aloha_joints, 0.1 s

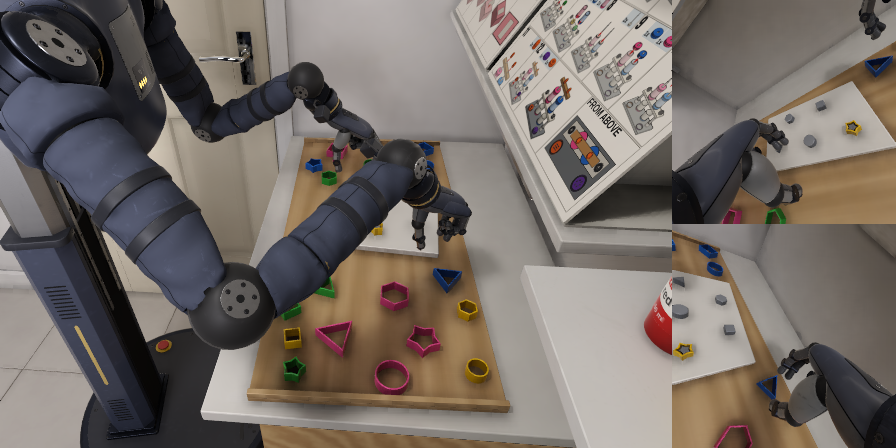R joints 42 35 -49 96 40 -65 20, 592 -142 127, 1 1 -100, 91 42 1, 39, tips 15 20 125, 24 74 126, 6 74 126, -10 41 66, -21 39 60. L joints 14 14 -27 117 1 -91 31, 495 131 123, 0 0 -100, -100 -3 0, 61, tips 15 -9 124, 24 -84 125, 6 -85 125, -10 -40 66, -22 -39 60. Torso joints 757. Base. Camera 336 -756 660, 10 78 -62, 99 -13 0
[0.246, 0.248, -0.465, 2.050, 0.015, -1.595, 0.543, 0.63, 0.015, -0.009, 0.124, 0.024, -0.084, 0.125, 0.006, -0.085, 0.125, -0.010, -0.040, 0.066, -0.022, -0.039, 0.060, 0.728, 0.604, -0.853, 1.673, 0.698, -1.129, 0.358, 0.40, 0.015, 0.020, 0.125, 0.024, 0.074, 0.126, 0.006, 0.074, 0.126, -0.010, 0.041, 0.066, -0.021, 0.039, 0.060, 0.757, 0.000, 0.000, 0.000]

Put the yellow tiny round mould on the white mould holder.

[0.236, 0.307, -0.399, 2.007, 0.091, -1.518, 0.498, 0.63, 0.015, -0.008, 0.124, 0.024, -0.084, 0.125, 0.007, -0.085, 0.125, -0.010, -0.040, 0.067, -0.021, -0.038, 0.059, 0.695, 0.651, -0.822, 1.663, 0.689, -1.102, 0.381, 0.57, 0.015, 0.012, 0.124, 0.024, 0.081, 0.125, 0.006, 0.082, 0.126, -0.010, 0.041, 0.066, -0.021, 0.039, 0.060, 0.757, 0.000, 0.000, 0.001]
